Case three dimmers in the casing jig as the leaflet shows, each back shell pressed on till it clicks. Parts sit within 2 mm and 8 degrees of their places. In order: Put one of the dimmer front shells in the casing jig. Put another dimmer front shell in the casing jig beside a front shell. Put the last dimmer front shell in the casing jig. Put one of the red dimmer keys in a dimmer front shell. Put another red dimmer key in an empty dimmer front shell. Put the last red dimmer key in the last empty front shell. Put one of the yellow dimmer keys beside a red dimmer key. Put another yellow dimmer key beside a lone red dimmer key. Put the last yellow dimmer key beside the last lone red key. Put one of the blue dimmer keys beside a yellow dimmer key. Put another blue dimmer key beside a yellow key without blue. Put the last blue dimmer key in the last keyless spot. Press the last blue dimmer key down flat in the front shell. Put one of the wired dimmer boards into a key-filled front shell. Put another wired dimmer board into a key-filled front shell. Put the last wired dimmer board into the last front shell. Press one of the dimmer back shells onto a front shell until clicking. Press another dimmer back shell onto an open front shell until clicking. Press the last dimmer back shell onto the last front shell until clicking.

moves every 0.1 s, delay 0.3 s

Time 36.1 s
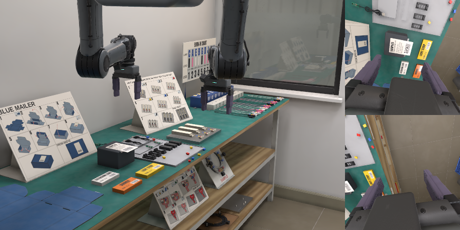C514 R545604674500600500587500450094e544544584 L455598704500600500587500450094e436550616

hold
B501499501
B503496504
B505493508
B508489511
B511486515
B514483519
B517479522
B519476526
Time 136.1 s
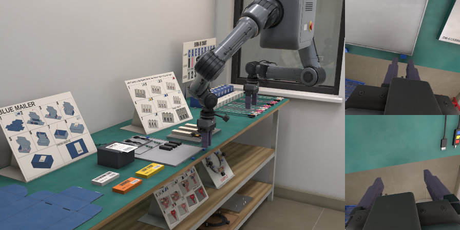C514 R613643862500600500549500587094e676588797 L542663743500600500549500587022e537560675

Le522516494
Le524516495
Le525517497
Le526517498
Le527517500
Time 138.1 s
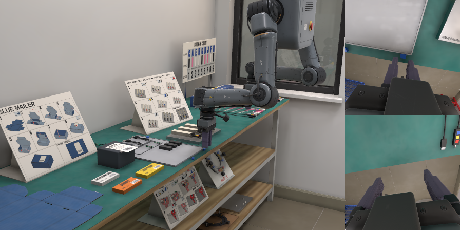C514 R613643862500600500549500587094e676588797 L542663743500600500549500587022e593591688

L500505501501499500500
L500510500
L500510499
L500506500
L500503501500500500500
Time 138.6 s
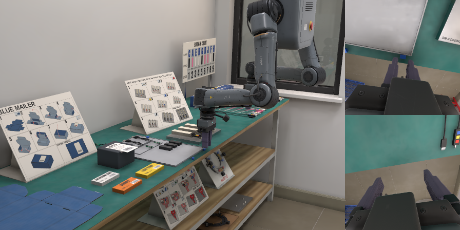C514 R613643862500600500549500587094e676588797 L542663744500600500548500588022e593590687

L500501500
hold
L500500500500500500487
hold
hold
hold
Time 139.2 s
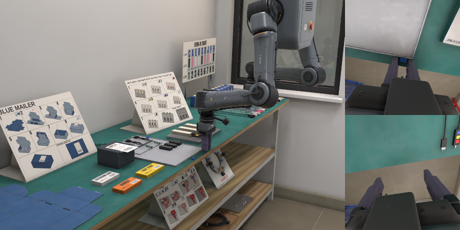C514 R613643862500600500549500587094e676588797 L542667743500600500548500588022e592589684

hold
hold
hold
L500500500500500500496
L500500500500500500504
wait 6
L500494500
L500489501
L501488504
L499488509500500501500e515509530
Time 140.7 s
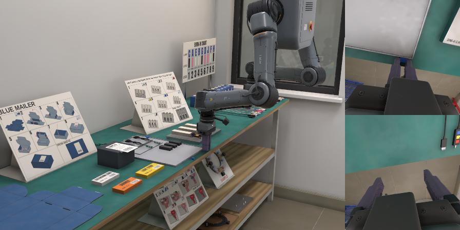C514 R613643862500600500549500587094e676588797 L542667743500600500548500588013e592589684

L497488512e536511552
L502489509e544507562
L506490507499500499500e532502550
L504491520e514499527
L503493541e498500506
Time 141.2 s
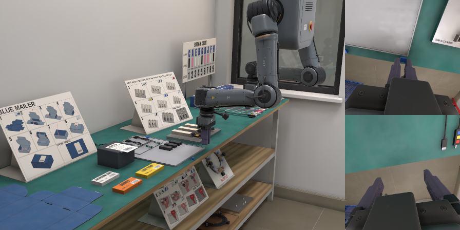C514 R613643862500600500549500587094e676588797 L541660747499600501548499588013e601594699

L505497554e486503499
L507499556e477504503
L507500556
L506500556501501500500
L506500556
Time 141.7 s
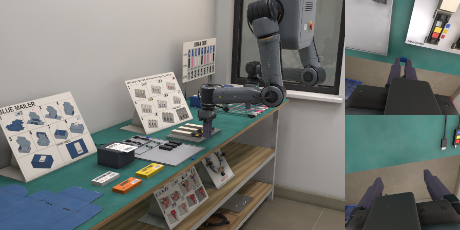C514 R613643862500600500549500587094e676588797 L544656763500600500548500588013e607595713

L507500556
L506500552
L505500548
L504503539
L503507528
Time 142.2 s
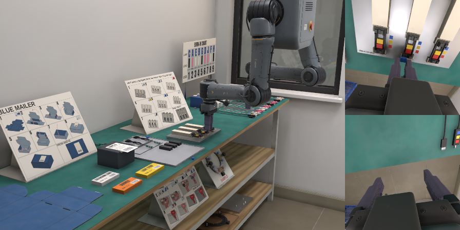C514 R613643862500600500549500587094e676588797 L549656795500600500549500587013e591596723

L502506515
L501502505500501500500
hold
hold
L500504499
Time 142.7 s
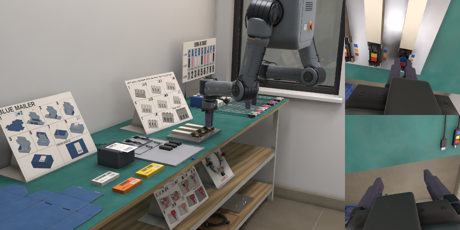C514 R613643862500600500549500587094e676588797 L551658813500600500549500587013e580594734

L501508499
L500506499
L499503500
L499503501
L500503500
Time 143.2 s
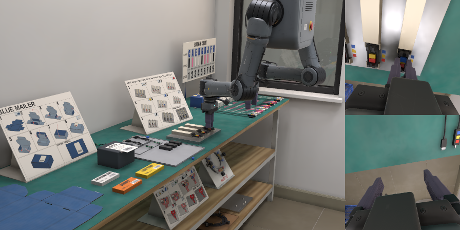C514 R613643862500600500549500587094e676588797 L551660813500600500550500587013e579594734

hold
hold
L500501500500500500510
L500501500500500500506
hold
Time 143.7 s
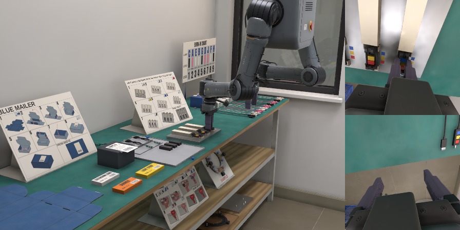C514 R613643862500600500549500587094e676588797 L551661813500600500550500587013e578593733

hold
hold
L500500500
L500496500
L500489500
L495487498500495500503
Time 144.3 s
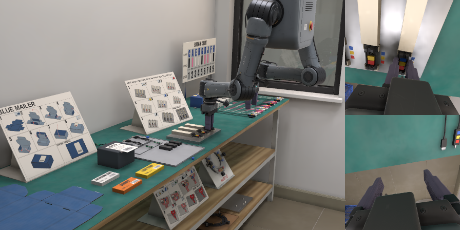C514 R613643862500600500549500587094e676588797 L551662813500600500550500587019e578593733

L484491495500486500500
L472496491500475500500
L460499487500465500500
L455500485500460500500
L454499485500460500500
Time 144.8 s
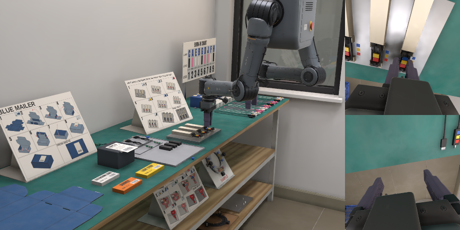C514 R613643862500600500549500587094e676588797 L548657812500600500541500591019e581594734

L454500485500459501500
L453500485500459501500
L453500485500459500500
L453499485500460501500
L453499485500460501500e475492505
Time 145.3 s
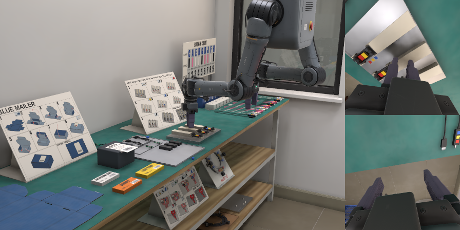C514 R613643862500600500549500587094e676588797 L524657805500600500468500595022e576593734

L454500485500459501500
L453500485500459501500
L454500485500460500500
L456500486500461500500
L458501487499464501500
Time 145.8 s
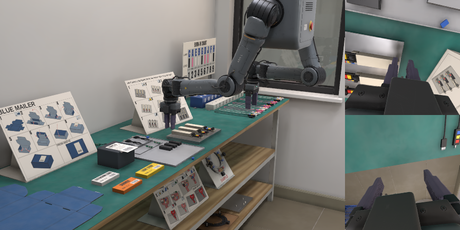C514 R613643862500600500549500587094e676588797 L497657796500600500410500543022e565589738

L467506489499470501500
L478511493500476501500
L489510497500485501500
L496505499
L499501500500499500500
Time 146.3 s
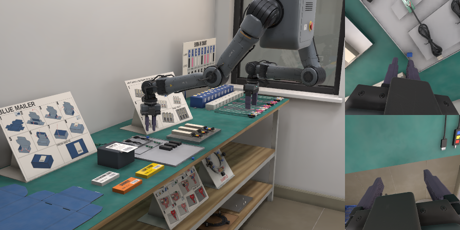C514 R613643862500600500549500587094e676588797 L474658789500600500404500474022e549579745

hold
hold
L500506501
L499511501500499501500
L499509500
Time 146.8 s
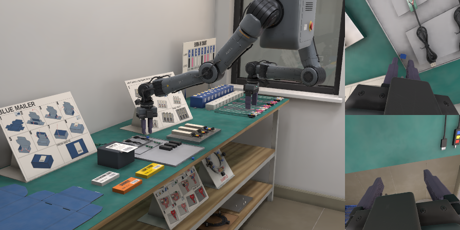C514 R613643862500600500549500587094e676588797 L471661788500600500408500460022e546576747

L500505500500500500500
L500503500
L500501500
hold
L500500500500500500487
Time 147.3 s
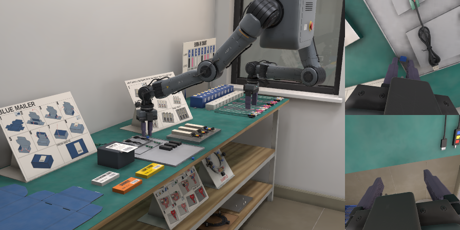C514 R613643862500600500549500587094e676588797 L471665788500600500408500460022e544574748

L500500500
hold
hold
hold
hold
L500500500500500500496
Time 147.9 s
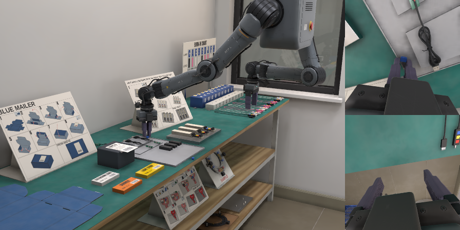C514 R613643862500600500549500587094e676588797 L471665788500600500408500460013e544574748

L500500500500500500504
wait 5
L500491500
L502482500500502500500
L510481501500513500500
L520484503499525500500
L531490504499534499500
L538496506500539499500
L541499506500540500500
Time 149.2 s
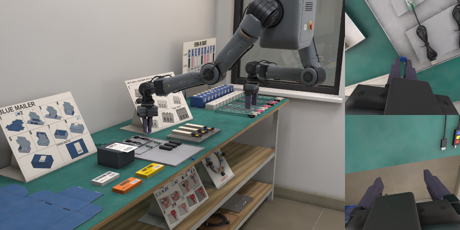C514 R613643862500600500549500587094e676588797 L473659789499600500405499468013e549579745

L542500506500541499500
L542501506500541499500
L541501506500540499500e522509488
L542501506500540499500e520507490
L541501506500540499500
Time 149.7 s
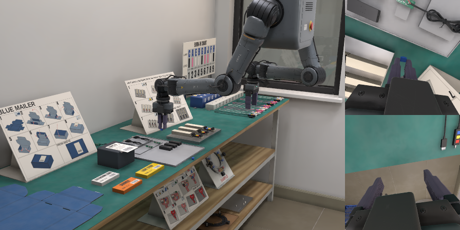C514 R613643862500600500549500587094e676588797 L493656791499600500408499538013e564589737

L541501506500540499500
L541500507500540499500
L541500507500540500500
L541501506500540500500
L538502505500537499500
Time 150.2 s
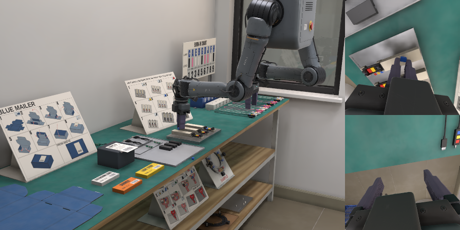C514 R613643862500600500549500587094e676588797 L516656794499600500462500592013e576593730

L533503505500533499500
L525505504500526499500
L517507502500519500500
L509505501500510500500
hold
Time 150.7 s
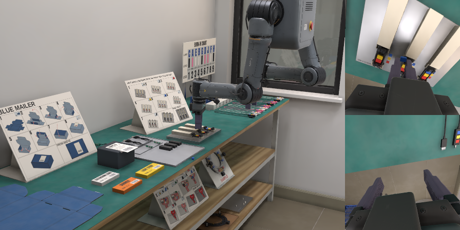C514 R613643862500600500549500587094e676588797 L537656797500600501534500594013e585595727

hold
hold
L500504500
L500508501
L499507501
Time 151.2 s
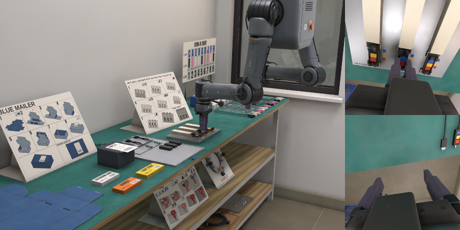C514 R613643862500600500549500587094e676588797 L542658798500600501550499587013e585595725

L499504500
L499502500e494500501
L499502500
hold
hold
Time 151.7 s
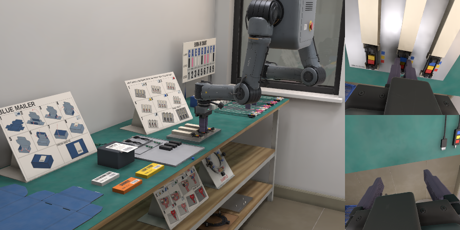C514 R613643862500600500549500587094e676588797 L542661798500600500549500587013e583595724

hold
L501501500500500500510
L501501500500500500506
hold
hold
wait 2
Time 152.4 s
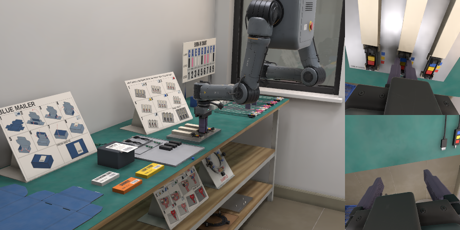C514 R613643862500600500549500587094e676588797 L542661798500600500549500587013e581595725

L499496500
L500489500
L499487493500500500503
L497492480500498500500
L495496465500496500500
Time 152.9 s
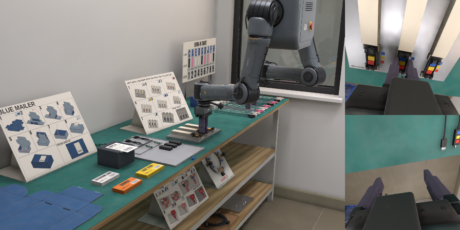C514 R613643862500600500549500587094e676588797 L542661798500600500550500587019e582595725

L493499451499495500500
L491500444499494500500
L491500443500494500500
L491500443500494500500
L492500443500494500500
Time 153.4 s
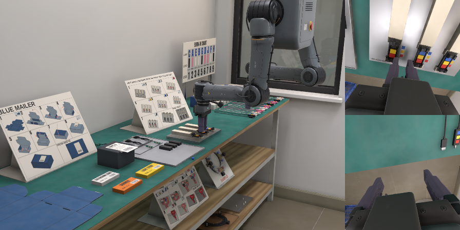C514 R613643862500600500549500587094e675588797 L540657784500600500545500589021e593596720

L491500443499494500500
L491501443499494500500
L491500443499494500500
L491499443499495500500
L491501446500495500500
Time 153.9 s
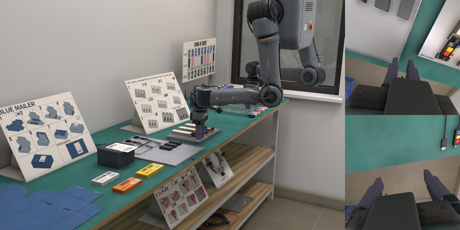C514 R613643862500600500549500587094e675588797 L534657751500600501534499594022e607595716

L491503450500495501500
L493508460499495501500
L495514474499496500500
L497513487
L499506496
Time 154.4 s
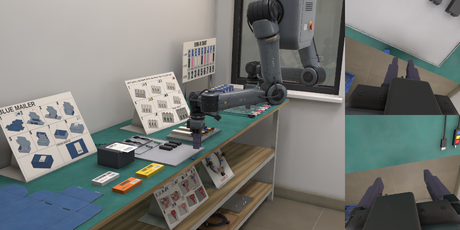C514 R613643862500600500549500587094e676588797 L530658721500600501524499597022e610594722

hold
L500500501
hold
L499503500
L500508501500499500500e499498481
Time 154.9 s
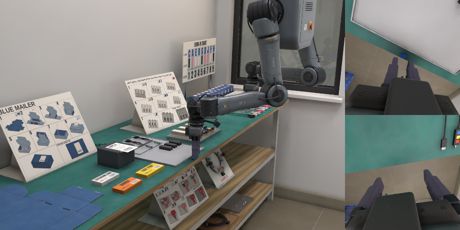C514 R613643862500600500549500587094e676588797 L528662713500600500521500598022e608595713

L501510500
L501508499
L500505500
hold
hold
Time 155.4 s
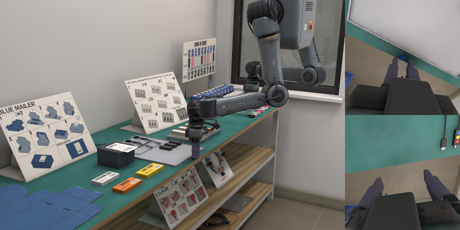C514 R613643862500600500549500587094e676588797 L528665713500600500520500598022e608594707

L500500500500500500487
L500500500
hold
hold
hold
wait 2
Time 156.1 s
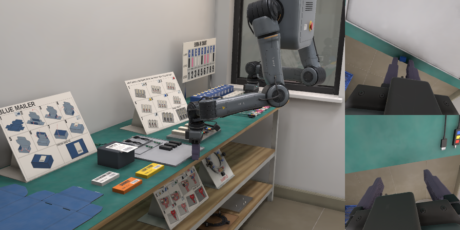C514 R613643862500600500549500587094e676588797 L528667713500600500520500598022e608594705

L500500500500500500496
L500500500500500500504
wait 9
L500494500
L500488502
L500480511500502500500
L501474521500505500500
L503481537500506500500
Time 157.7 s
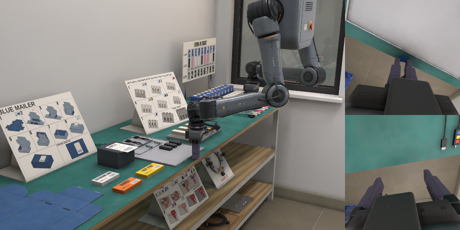C514 R613643862500600500549500587094e676588797 L528665713500600500520500598013e608594706

L503492550499506500500
L503498554499507499500
L503499555501507499500
L503500557501507500500
L504500557501507500500
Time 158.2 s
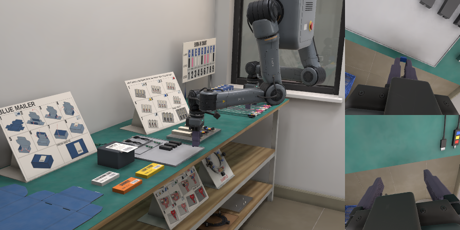C514 R613643863500600500549500587094e676588797 L529656729500600500528500596013e609594721

L504500555501507500500
L504500555501507500500
L504501552500506500500
L503502546500505500500
L502504535501504500500
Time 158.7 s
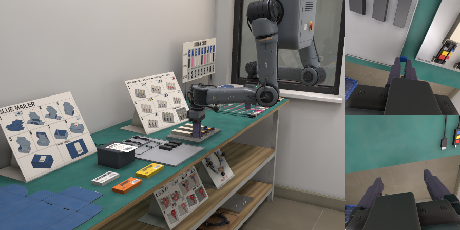C514 R613643862500600500549500587094e676588797 L532656760500600500541500591013e602595718

L501507524501503500500
L501505512501502500500
hold
hold
L501504501
